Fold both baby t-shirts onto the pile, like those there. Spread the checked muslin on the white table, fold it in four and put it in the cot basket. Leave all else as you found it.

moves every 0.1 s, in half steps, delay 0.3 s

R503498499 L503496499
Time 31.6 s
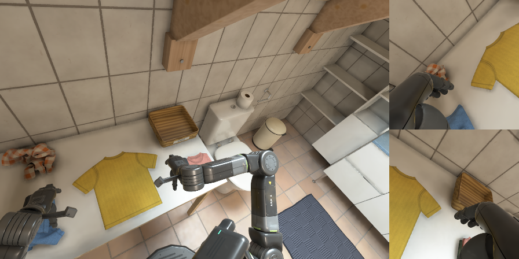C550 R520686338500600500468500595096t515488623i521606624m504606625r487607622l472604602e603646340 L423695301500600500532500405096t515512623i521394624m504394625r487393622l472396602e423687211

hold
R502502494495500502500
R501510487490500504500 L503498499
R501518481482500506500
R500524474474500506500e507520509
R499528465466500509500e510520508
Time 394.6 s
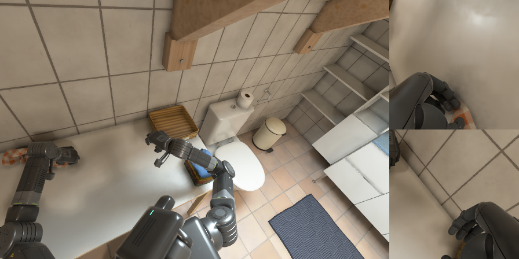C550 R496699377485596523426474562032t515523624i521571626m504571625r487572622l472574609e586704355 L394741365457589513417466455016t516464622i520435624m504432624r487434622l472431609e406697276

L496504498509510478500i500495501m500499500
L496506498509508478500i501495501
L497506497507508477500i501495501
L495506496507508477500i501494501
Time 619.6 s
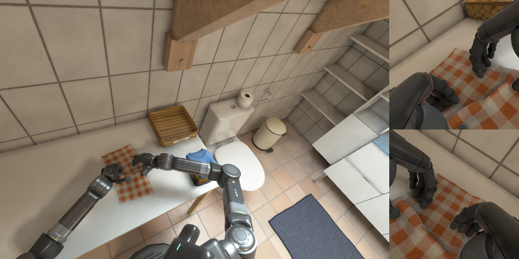C550 R483743367479597487429494570050t516518624i521581625m504584625r487583622l472584609e589697347 L461742355522597512524507403037t516477624i521426625m504423625r488425622l473426609e420706254

Rt500499501r500494500l500495500 Lr500503500
Ri500499500m500497500r500495500l500496500 L499502497m500501500l500501500
Rt500498501r500496500l500497500 Ll500501500
Ri500499500r500497500l500497500
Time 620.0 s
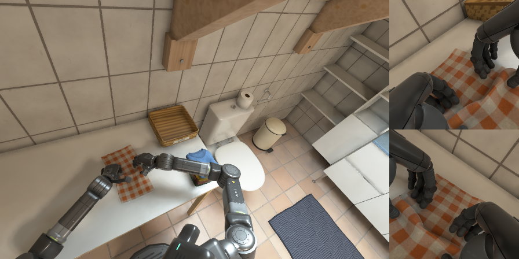C550 R483743367479597487429493570036t516524623i521575625m504576625r488574622l472576609e589697347 L461742355522597512523507403036t516477624i521428625m504426625r488430622l472429609e420706254

Rr500497500 Lt499501500r500502500
Rm500499501l500498500
hold
Rr500498500
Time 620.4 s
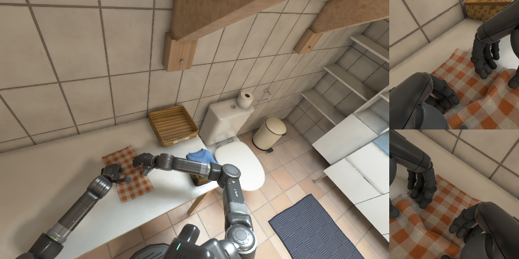C550 R483743367479597487429493570036t516523624i521573625m504574625r488570622l472571609e589697347 L461742355522597512523507403035t516478624i521428625m504426625r488431622l472430609e420706254

Ri500499500m500499500l500499500
Rt500499500i500500501m500500499r500499500l500501500 Lt500502500i500499500r500499500l500499500
Rt499495500i500503500m500504500r500505500l500506501 L499502497t500506501i500496501m500496501r500494500l500494500
R499498497500502500500t499494500i500504500m500505500r500508500l500509500 L498502499498498499500i500494500r500491500l500490500
Rt500489500i500509499m500509500r500512500l501511500 L498500499498496499500t499512500i500489500m500490500r500487500l500486500
Rt500495500i500503500m500503500r500507500l500506499 L500502500t499506500i500496500m500497500r499492500l500494500
R501500498498502499500t500491500i500506500m500506500r500508500l500507500e498494504 L500502500500496500500t499512500i500494500m500493500r499488500l500493500
Rt500494500i500502500m500502500r500504500l500504500 L497502501t499506500i500499500m500499500r500495500l500498500
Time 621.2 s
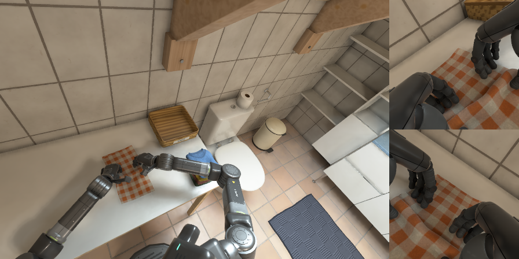C550 R483742367479597488429493570041t515520624i521575625m504576625r488573622l472575610e589697347 L460742355522597512524507403041t516480624i521424626m504424625r488427622l472424609e420706254

R500498500500502500500t500491500i500505500m500505500r500505500l500505500 L498502499500496500500t499512500i500493500m500493500r500490499l500493499
L498502499t499508500i500497500m500498500r500498500l500498500
R500498500500502500500t499493500i500503500m500503500r500503500l500502500 L500502500497498501500t498512499i500494500m500494500r500495500l500495499
Rt499495500i500503500m500503500r500503500l500502500 L500502500497498501500t499508499i500497500m500497500r500499500
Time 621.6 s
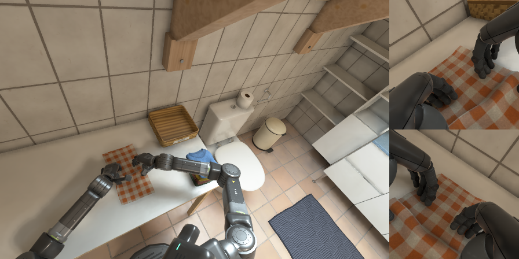C550 R482743367479597487430494571055t515512624i521582625m504582625r488583622l472585609e589696347 L460742355522597512526506404057t516489624i521417626m504417625r487414622l472414610e420706255

R501500498500502500500i500502500 L500502500500496500500t498510499i500495500m500494500r500496500l500495498
Rt500497500i500502500m500503500r500502500l501502499 L498500499t499508499i500495500m500495500r500495500l500496498
R499500497500502500500 L500500500500498500500m500495500r500494500
Rt500497500i500502500m500502500r500502500l500502499 L499500502500498500500t499506500i500495500m500495500r500494500l500495498
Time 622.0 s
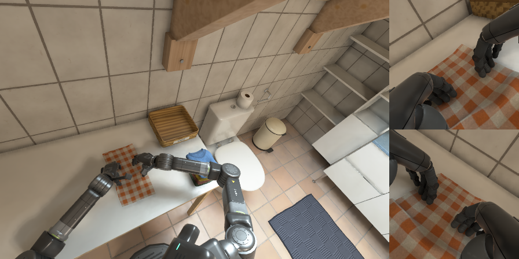C550 R482742368479597487431495572066t515504624i521586625m504586625r488586622l472589609e589696347 L460742356522597511528505404073t515499624i521411626m504411625r487410621l472409609e421706256

R500498500500502500500t499498500i500502500 L499500502500496500500r500495500e498494504
Lt500502500r500496500e497494501
Rt499500500 Lt500498501m501500500r500501500l500499500
Lt501491502i500503500m500502500r500507500l500504502
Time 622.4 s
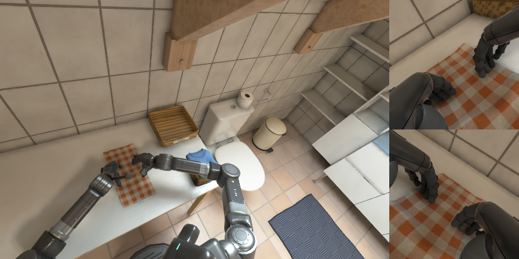C550 R482743367479597487431495573071t515502624i521588625m504589625r488588622l473587610e588696347 L460743356522597511530504405086t514507623i521406626m504405625r488404621l473407608e421706256

Rt499501500 Lt501485502i500506501m500504500
Rt499502500 Lt501483502i500506501m500504500
hold
Rt500503500 Lt500492500i500502500m500502500r500503500l500501501
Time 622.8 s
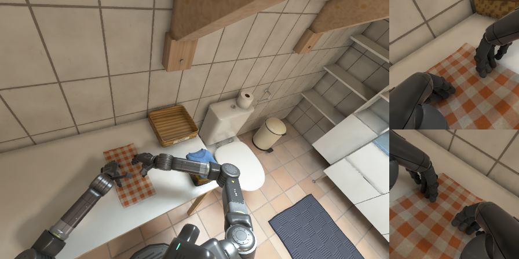C550 R482743368479597487432495573073t515501624i521589625m504589625r488589622l473588610e588696347 L460743356522597512531504405088t514507624i521404626m504404625r488403621l472404607e421705257

Lt499498500i500500499m500501500
Lt499501499i500499499l500502501
Lr500503500l500501500
Lt499502499m500501500l500501500
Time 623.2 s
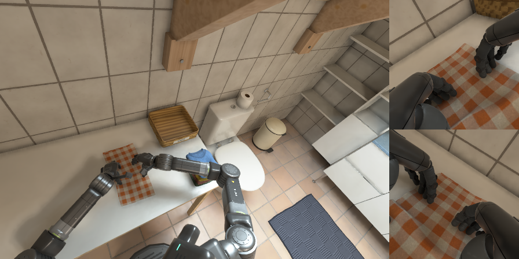C550 R482742368479597487432495573071t515503624i521589625m504589625r488589622l473588610e588696347 L460742356522597511531504405071t516495626i521410627m504408625r488408622l472407608e421705257

hold
L502500496t499503500i500498500m500499500r500498500l500498499
L502500494500498500500t499504500i500497500m500497500r500495500l500495499
Lt499510500i500492500m500492500r500489500l500492497
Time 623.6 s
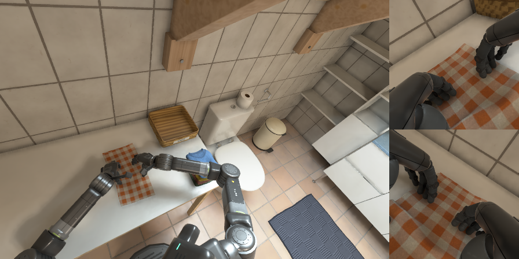C550 R482743368479597487432495573070t515504624i521589625m504589625r488589622l473588610e588696347 L460742357522597511531504405072t516496625i521409626m504409625r488411621l473411609e421705257

L502500494500498500500t499505500i500497500m500496500r500493500l500496499
L502500494t499509499i500494500m500493500r500489500l500493497
L502500494502498501500t499508498i500496500m500495500r500491500l500494497
Lt499509497i500495499m500495499r499491499
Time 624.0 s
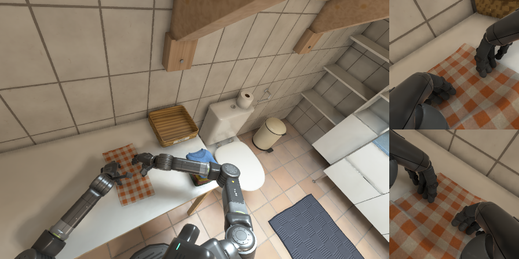C550 R482743368479597487432495573070t515504624i521589625m504589625r488589622l473588610e588696347 L460742356522597511532504405080t516500625i521405626m504406626r488406622l472406607e421705257

L502500494500498500500t499508497i500497499m500496499r500496500l500497498
Lt499506498m500497500r500499500l499497498
L502496496500498500500i500496499r500502500
R501490498 L502488496
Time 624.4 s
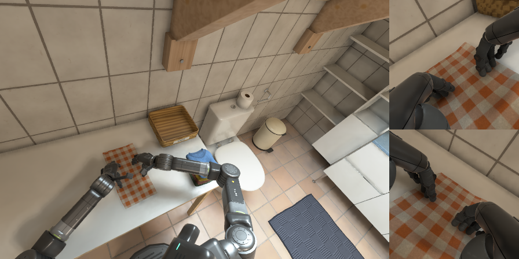C550 R482743368479597487432495573070t515504624i521589625m504589625r488589622l473588610e588696347 L460743356521597512533504406096t515510624i521398626m504398625r488394622l473400604e421706256

R501482498 L502480496t500498500r500502500
R499478497 L501478498t501496502
R499480497 L500480500t501497501i500501500r500501500l499497499
R501486498 L500486500t501497501
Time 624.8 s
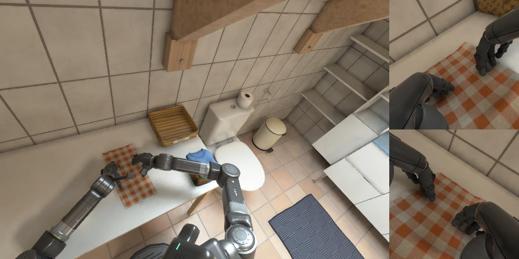C550 R482742368479597487432495573070t515504624i521589625m504589625r488589622l473588610e588696347 L460742355521597512534504406096t514516622i521396625m504395625r487395621l473400605e421706256

R501490498t500502500i500499500r500499500l499503499 L501490498t500496501i500503501m500503500r500503500l500499500
R501494498t500501500m500499500 L501494498500502500500t500496501
R500494500500498500500t500501500m500499500r500498500l499502500 L501494498502504501500t500494501i500505500r500504500
Rt500506500i500497500m500498500 L501496498502504501500t500496501i500502500m501500500r500504500l500502501
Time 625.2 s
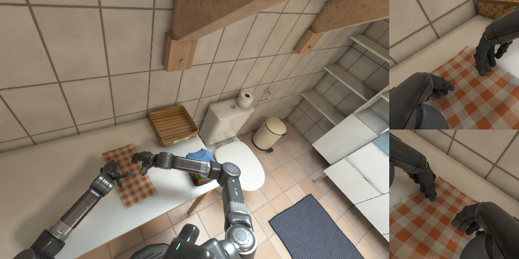C550 R482739368479597487432495573070t515505624i521589625m504589625r488589622l473588610e588695348 L460739355521597512534504406096t515512623i521397625m504395625r487396621l472398604e421704257

R501496498502498501500t500502500m500497500r500498500l500500499 L501498498502504501500t500493501i500502500m500501500r500505500l500503502
Rt500504500m500499500l500499500 L501498498500504500500t500497500i500501500m500503500
R501498498t500508500i500495500m500497500r500498500l500498500 L501498498500504500500t500496500i500505500m500505500r500506500l500504502
R500498500500498500500t500500501i500499500m500498500l500499500 L501496498502504501500t500497500m500505500l500502501
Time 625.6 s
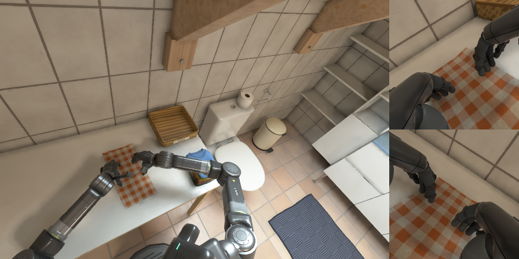C550 R482738368479597487431495572066t515507624i521588625m504588625r488588622l472589609e588694348 L460738355521597512532505406091t515506624i521402626m504398625r488400621l473401605e420704257

Rt500499500i500499500m500497500r500498500l500498500 L501498498502504501500t500496500i500504500m500507500r500506500l500502501
Lt500496500i500504500l500504502
R501496498500498500500m501500500r500498500l500498500 L499498497500504500500i500504500m500505500r500506500
Rt500504500i500497500m500499500l500499500 Lt500497500i500504500m500505500l500504501
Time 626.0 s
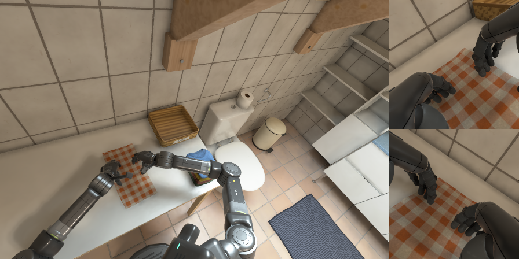C550 R482738368479597487431494572056t515513625i521583625m504585625r488586622l472587609e589694348 L460738355521597512530505405082t515501625i521405626m504402625r488406621l472405607e420704256

R501498498502498501500t500502500m500498500r500498500l500498500 L501496498502504501500t500497500i500504500m500505500r500506500l500505501
Rt500504500i500498500m500499500l500499500 L501496498502504501500t500497500i500504500m500505500l500505501
R501498498t500508500i500496500m500497500r500497500l500498500 L502498496502504501500t500494500i500504500m500505500r500505500l500506500
R501496498500498500500t500501500i500499500m500499500 L501498498502504501500t500497500i500504500m500505500
